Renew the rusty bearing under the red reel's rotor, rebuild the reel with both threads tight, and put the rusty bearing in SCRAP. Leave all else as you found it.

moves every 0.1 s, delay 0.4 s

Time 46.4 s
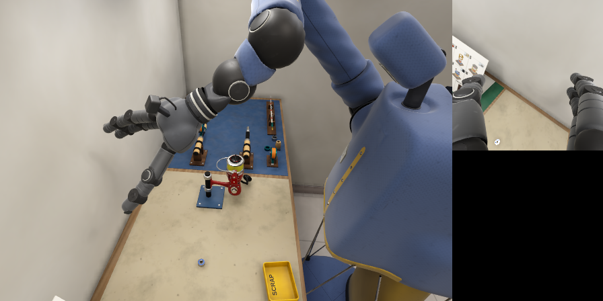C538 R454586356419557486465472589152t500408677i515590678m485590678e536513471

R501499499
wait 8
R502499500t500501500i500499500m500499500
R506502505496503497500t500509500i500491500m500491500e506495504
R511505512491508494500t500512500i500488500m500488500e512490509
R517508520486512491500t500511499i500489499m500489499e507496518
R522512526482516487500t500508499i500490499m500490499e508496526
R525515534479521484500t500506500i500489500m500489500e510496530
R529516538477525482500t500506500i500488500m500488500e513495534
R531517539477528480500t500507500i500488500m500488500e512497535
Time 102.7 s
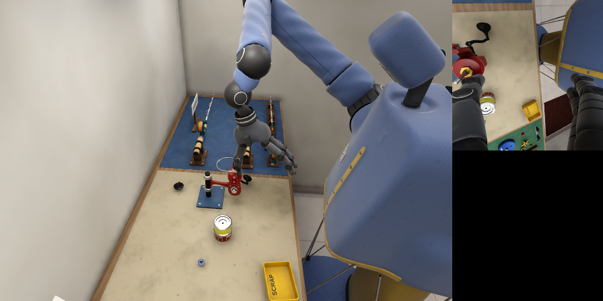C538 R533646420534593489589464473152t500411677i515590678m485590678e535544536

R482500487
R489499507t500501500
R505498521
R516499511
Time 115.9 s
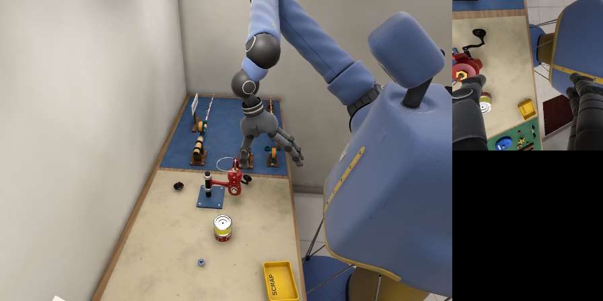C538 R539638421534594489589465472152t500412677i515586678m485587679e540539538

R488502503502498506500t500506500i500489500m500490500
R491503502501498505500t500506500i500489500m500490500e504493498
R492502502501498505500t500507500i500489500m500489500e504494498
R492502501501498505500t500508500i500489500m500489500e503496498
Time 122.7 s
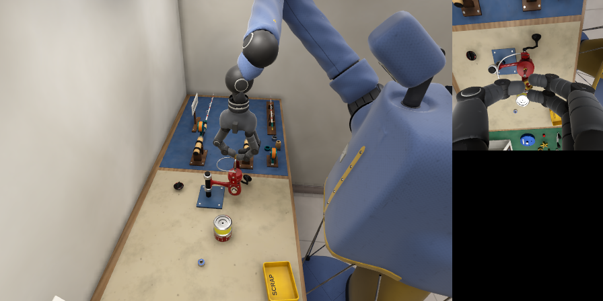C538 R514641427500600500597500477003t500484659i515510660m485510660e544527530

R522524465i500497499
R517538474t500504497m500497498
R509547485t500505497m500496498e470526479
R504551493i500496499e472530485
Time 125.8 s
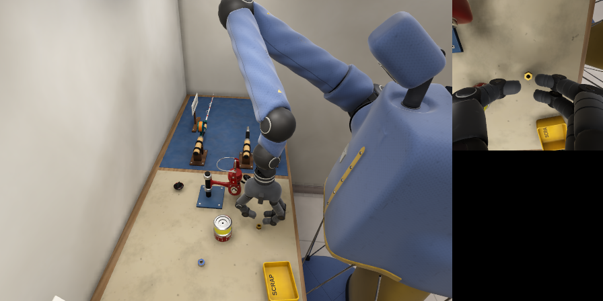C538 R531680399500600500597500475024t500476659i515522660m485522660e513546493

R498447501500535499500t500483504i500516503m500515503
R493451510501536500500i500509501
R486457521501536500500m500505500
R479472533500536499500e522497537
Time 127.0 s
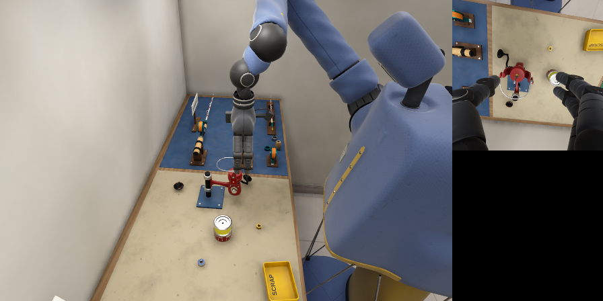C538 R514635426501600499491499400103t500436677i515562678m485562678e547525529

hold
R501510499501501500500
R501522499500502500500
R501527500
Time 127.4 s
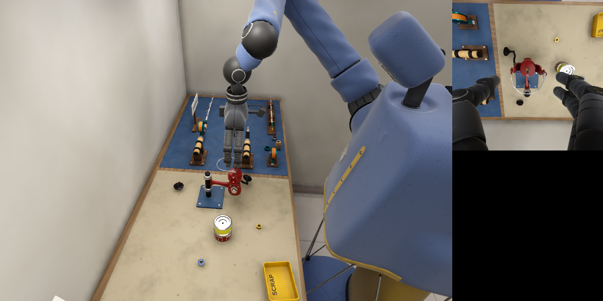C538 R511636430500600500486500401103t500436677i515562678m485562678e548525531

R501526500
R501524499e489512500
R501521499t500505500i500497500m500495500
R502517500i500496500
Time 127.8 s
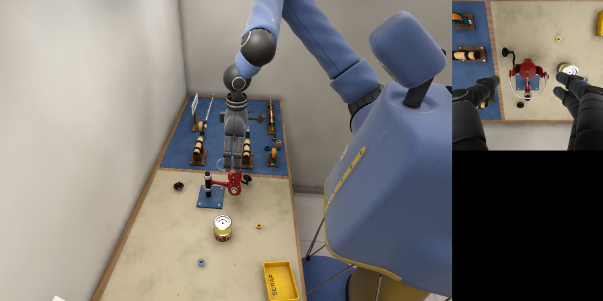C538 R511644431500600500484500401103t500436677i515562678m485562678e544530532

R501512500t500501500i500501500m500499500
R501506499t500503500i500499500m500499500
Rt500501500i500498500m500499500
Rt500499500i500498500m500497500
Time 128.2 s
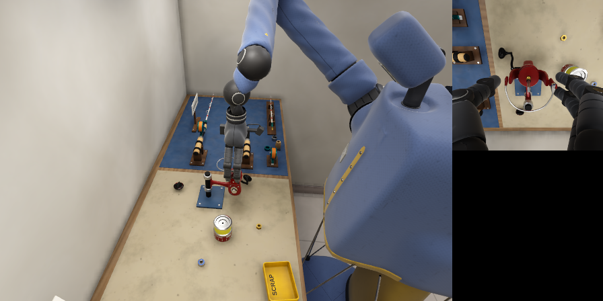C538 R511654431500600500484500401097t500440677i515560678m485559678e539534531

Rt500503500i500496500m500494500
R500499499i500496500
Ri500496500m500495500
Rt500502500i500495500m500495500
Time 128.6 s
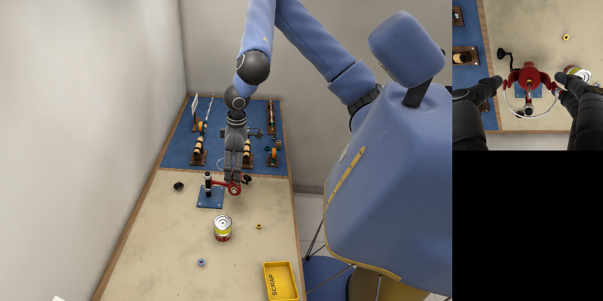C538 R511656431500600500484500401095t500441677i515559678m485558678e538535532

Rt500502500i500495500m500495500
Rt500504500i500495500m500495500
Rt500505500i500495500m500495498
Rt500499500i500495500m500495496
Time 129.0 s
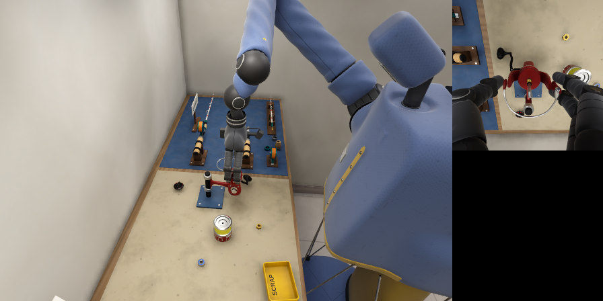C538 R511656431500600500484500401087t500444677i515555678m485552678e538536532

Rt500502500i500499500m500499501
Rt500506500i500498500m500498502
Rt500509499i500497499m500496502
Ri500495499m500495500
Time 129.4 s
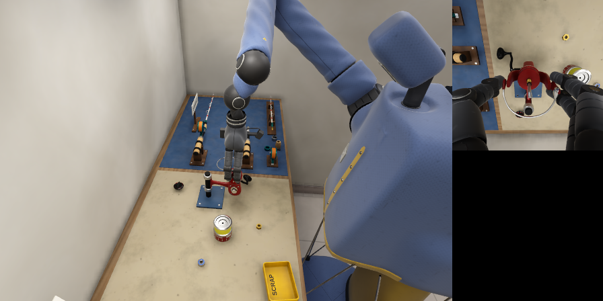C538 R511656431500600500484500401080t500446677i515550678m485547677e538536532

Rt500508499i500493499m500493499
Rm500493500
hold
Rt500509500i500492500m500493500
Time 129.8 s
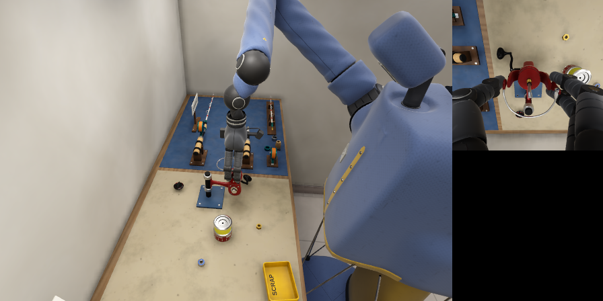C538 R511656431500600500484500401078t500448676i515550678m485547678e538536532

R501495499t500510499m500492499
R501491499
R501488498i500492499
R501485498t500510499i500491499
R501477499
R500470499e516485501
R501465499e519482500
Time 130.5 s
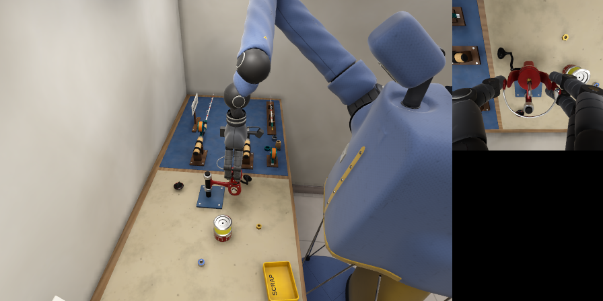C538 R511653431500600500484500401077t500449676i515550678m485546678e539534532

R501464498
R500466499
R500471499
R500483499
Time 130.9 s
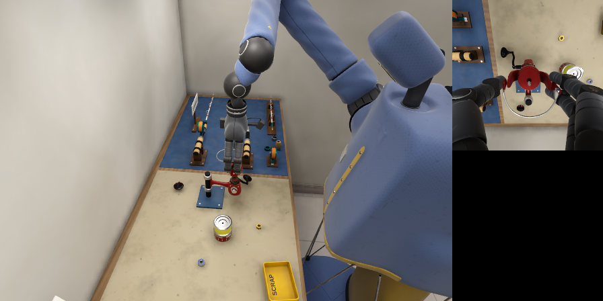C538 R511643431500600500484500401076t500448676i515549678m485546678e546527532

hold
hold
R501500498501500500500
hold
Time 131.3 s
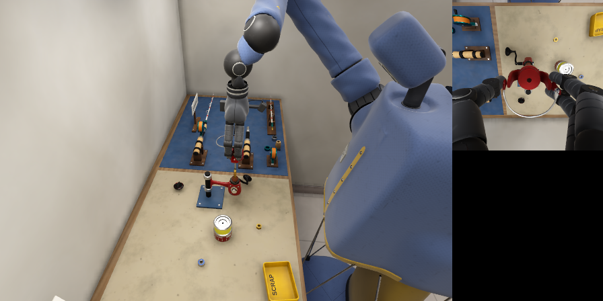C538 R511630431500600499484499401076t500448676i515549678m485546678e551523532

R499499497
R488499492e494500492
R474499485e487500483
R463499478e480501475
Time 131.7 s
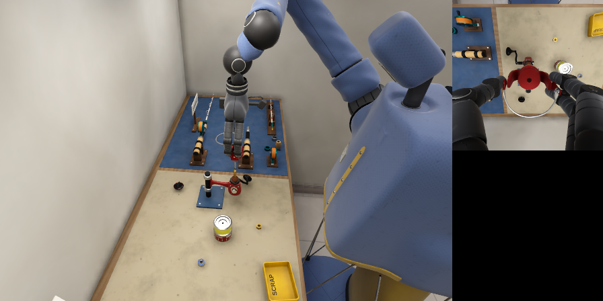C538 R511629431500600500484500401076t500448676i515549678m485546678e551522531

R457499475e477502470
R455499474e477502468
R455499474e477503467
R455501474e477505466
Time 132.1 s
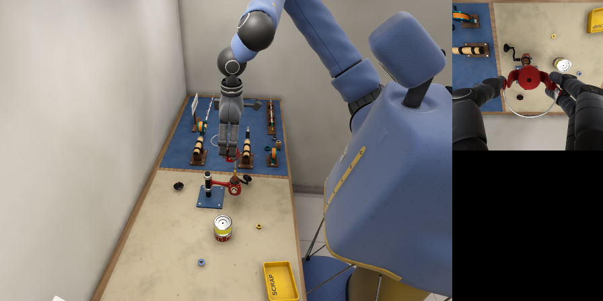C538 R503629427501600500484500401076t500448676i515549678m485546678e545522523

R455505474e477508465
R458514476e476512468
R462524478e474518472
R470536483e474524480
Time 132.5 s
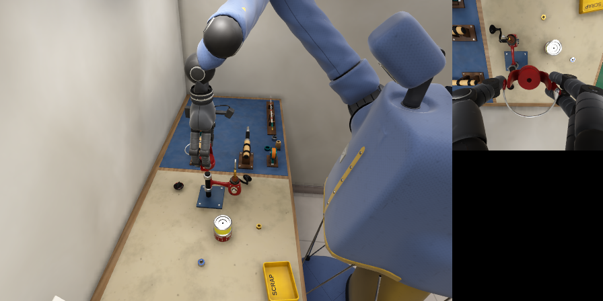C538 R486629417501600500484501401076t500448676i515549678m485546678e538523512

R479544488e475528489
R490549494e477530497
R497551498e479530503
R500551499e480531504
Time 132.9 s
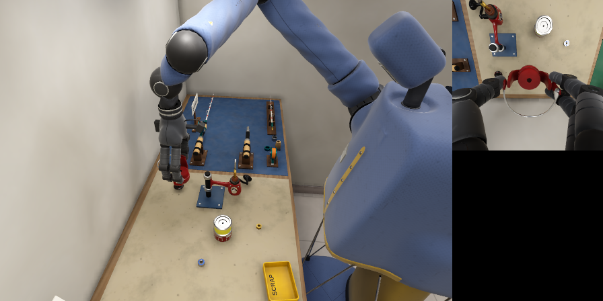C538 R465638406501600501484501401076t500448676i515549678m485546678e524530494

R501548499e482530503
R502541499e485526503
R502532500e489521502
R501522499e492515501
